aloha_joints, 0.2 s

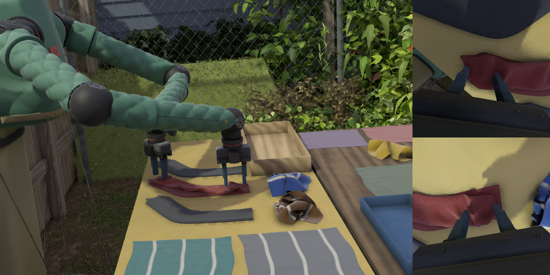R joints 68 50 -90 93 74 -74 -48, 792 -323 32, 0 0 -100, 100 6 0, 50. L joints 63 10 -97 106 61 -87 138, 523 -195 31, 0 1 -100, 64 -77 -1, 50. Torso joints 787. Base. Camera 820 -2072 679, -6 96 -27, 100 4 -8
[1.108, 0.182, -1.689, 1.849, 1.070, -1.517, 2.408, 0.46, 1.181, 0.872, -1.562, 1.622, 1.291, -1.290, -0.845, 0.45, 0.787, 0.000, 0.000, 0.000]

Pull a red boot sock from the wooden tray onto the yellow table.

[1.126, 0.182, -1.672, 1.871, 1.095, -1.541, 2.419, 0.46, 1.199, 0.883, -1.551, 1.642, 1.303, -1.315, -0.841, 0.45, 0.788, 0.000, 0.000, 0.000]
